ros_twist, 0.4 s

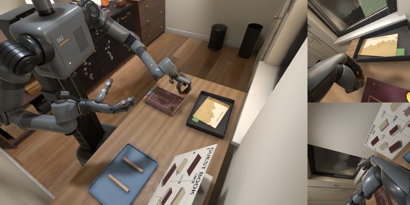R 430 -171 364, 41 89 21, 87 -32 -38, 96, tips 17 -13 122, 29 106 123, 6 107 125, -18 107 121. L 626 183 77, -2 -4 -100, -88 -47 3, 14, tips 17 -32 123, 25 -65 125, 6 -61 124, -14 -43 56. Camera 716 -585 812, -24 64 -73, 95 30 -5

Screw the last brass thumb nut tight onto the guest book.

right_twist: {linear: {x: 0.000, y: 0.000, z: 0.000}, angular: {x: 0.00, y: 0.00, z: 0.00}}
right_gripper: {position: 0.096}
right_thumb: {thumb_x: 0.000, thumb_y: 0.000, thumb_z: 0.000}
right_index: {index_x: 0.000, index_y: 0.000, index_z: 0.000}
right_middle: {middle_x: 0.000, middle_y: 0.000, middle_z: 0.000}
right_ring: {ring_x: 0.000, ring_y: 0.000, ring_z: 0.000}
left_twist: {linear: {x: -0.023, y: -0.041, z: 0.002}, angular: {x: -0.01, y: 0.02, z: 1.22}}
left_gripper: {position: 0.000}
left_thumb: {thumb_x: 0.000, thumb_y: -0.019, thumb_z: -0.010}
left_index: {index_x: 0.000, index_y: 0.012, index_z: -0.003}
left_middle: {middle_x: 0.000, middle_y: 0.010, middle_z: -0.003}
left_ring: {ring_x: 0.000, ring_y: 0.000, ring_z: 0.000}
